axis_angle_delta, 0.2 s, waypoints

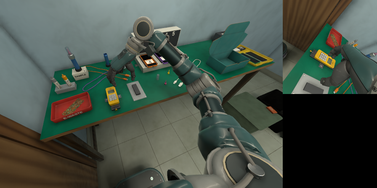R 493 -81 122, 0 0 -100, 0 100 0, 71, tips 15 3 124, 24 90 126, 7 90 125, -10 41 66, -21 39 60. Camera 126 -30 454, 60 -23 -76, -35 -94 0

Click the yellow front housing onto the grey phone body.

done
